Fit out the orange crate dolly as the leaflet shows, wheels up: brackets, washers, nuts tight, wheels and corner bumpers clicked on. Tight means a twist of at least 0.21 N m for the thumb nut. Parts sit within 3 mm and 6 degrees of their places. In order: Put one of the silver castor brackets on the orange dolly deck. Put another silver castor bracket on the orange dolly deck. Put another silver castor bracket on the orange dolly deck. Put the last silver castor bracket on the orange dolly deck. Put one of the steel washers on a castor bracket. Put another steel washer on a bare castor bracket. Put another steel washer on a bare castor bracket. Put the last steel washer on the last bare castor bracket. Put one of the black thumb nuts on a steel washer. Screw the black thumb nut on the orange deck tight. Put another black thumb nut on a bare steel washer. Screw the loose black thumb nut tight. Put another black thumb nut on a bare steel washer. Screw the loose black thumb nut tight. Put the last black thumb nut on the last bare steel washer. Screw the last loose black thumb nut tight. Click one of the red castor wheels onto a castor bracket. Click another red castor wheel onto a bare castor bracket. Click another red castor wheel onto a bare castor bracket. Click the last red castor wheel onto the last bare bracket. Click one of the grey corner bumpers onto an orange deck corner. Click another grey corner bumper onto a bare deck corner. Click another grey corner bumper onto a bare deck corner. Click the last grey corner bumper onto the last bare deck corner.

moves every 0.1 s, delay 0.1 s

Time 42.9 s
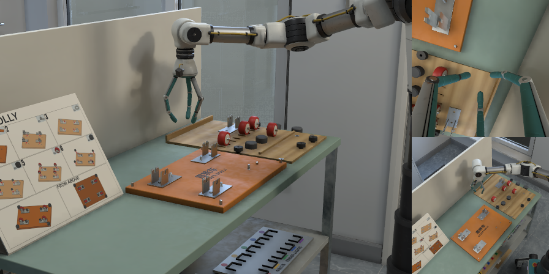C517 R484639783500600500426500567055t500466699i530517699m471517699e577568786

B495492433
B496493441
B497494451
B498495463
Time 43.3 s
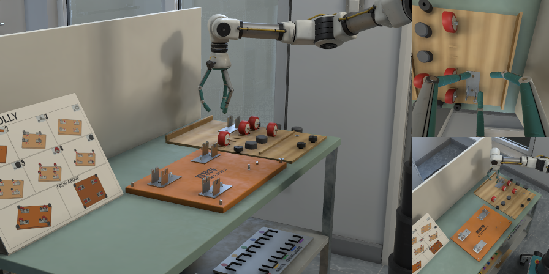C517 R512639818500600500441500581055t500466699i530517699m471517699e603568802

B498497477
hold
hold
hold
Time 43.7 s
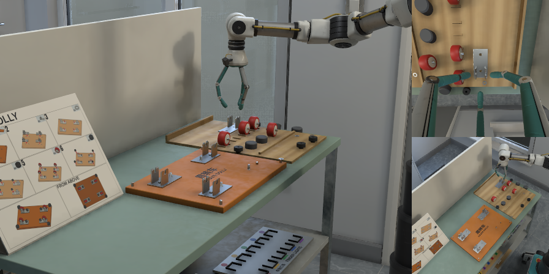C517 R524639829500600500447500585055t500466699i530517699m471517699e614568806

hold
hold
hold
hold
